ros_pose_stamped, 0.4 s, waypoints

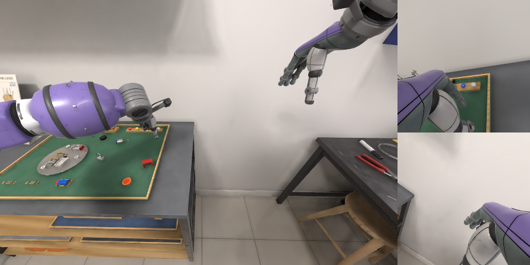R 521 -248 298, 0 0 -100, 100 0 0, 96, tips 15 -12 123, 21 106 124, 4 106 125, -13 107 122. L 613 184 79, 5 -11 -99, -86 -51 1, 15, tips 15 -26 125, 15 -68 126, 6 -44 74, -10 -40 66. Base. Head 0 39. Camera 186 0 426, 78 0 -63, 0 -100 0
right_pose: {position: {x: 0.5206, y: -0.2476, z: 0.2982}, orientation: {x: 0.707, y: 0.707, z: 0.000, w: 0.000}}
right_gripper: {position: 0.0960}
right_thumb: {thumb_x: 0.0149, thumb_y: -0.0120, thumb_z: 0.1231}
right_index: {index_x: 0.0211, index_y: 0.1056, index_z: 0.1242}
right_middle: {middle_x: 0.0039, middle_y: 0.1063, middle_z: 0.1253}
right_ring: {ring_x: -0.0126, ring_y: 0.1067, ring_z: 0.1216}
left_pose: {position: {x: 0.6134, y: 0.1842, z: 0.0787}, orientation: {x: 0.869, y: -0.492, z: 0.049, w: 0.036}}
left_gripper: {position: 0.0154}
left_thumb: {thumb_x: 0.0145, thumb_y: -0.0255, thumb_z: 0.1249}
left_index: {index_x: 0.0154, index_y: -0.0681, index_z: 0.1257}
left_middle: {middle_x: 0.0062, middle_y: -0.0436, middle_z: 0.0745}
left_ring: {ring_x: -0.0099, ring_y: -0.0404, ring_z: 0.0661}
base: {forward: 0.0000, left: 0.0000, turn_left: 0.000}
head: {pan: -0.001, tilt: 0.681}

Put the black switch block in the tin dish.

right_pose: {position: {x: 0.5205, y: -0.2475, z: 0.2985}, orientation: {x: 0.707, y: 0.707, z: 0.000, w: 0.000}}
left_pose: {position: {x: 0.6800, y: 0.2526, z: 0.0636}, orientation: {x: 0.962, y: -0.232, z: 0.145, w: 0.019}}
left_gripper: {position: 0.0159}
left_thumb: {thumb_x: 0.0147, thumb_y: -0.0252, thumb_z: 0.1249}
left_index: {index_x: 0.0153, index_y: -0.0684, index_z: 0.1257}
left_middle: {middle_x: 0.0064, middle_y: -0.0431, middle_z: 0.0740}
left_ring: {ring_x: -0.0102, ring_y: -0.0404, ring_z: 0.0653}
base: {forward: 0.0000, left: 0.0001, turn_left: 0.000}
head: {pan: 0.001, tilt: 0.681}
